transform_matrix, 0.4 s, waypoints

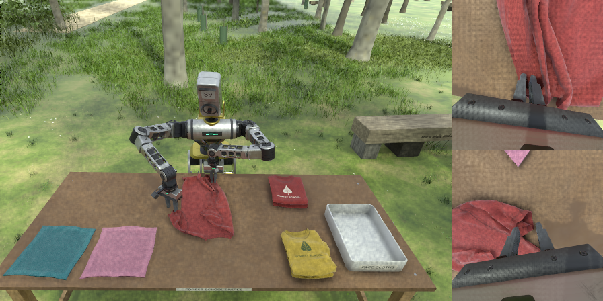R 516 -211 793, 0 0 -100, -55 -84 0, 34. L 275 3 761, 0 0 -100, -5 -100 0, 8. Base. Camera 1556 -31 1803, -84 7 -54, 7 100 2
right matrix: 0.837 -0.547 0.000 0.516 -0.547 -0.837 0.000 -0.211 0.000 0.000 -1.000 0.793; gripper: 0.034
left matrix: 0.999 -0.051 0.005 0.275 -0.051 -0.999 0.000 0.003 0.005 -0.001 -1.000 0.761; gripper: 0.008
base: 0.000 0.000 0.000

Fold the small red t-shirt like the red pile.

left matrix: 0.999 -0.051 0.005 0.275 -0.051 -0.999 -0.001 0.006 0.005 0.001 -1.000 0.759; gripper: 0.009
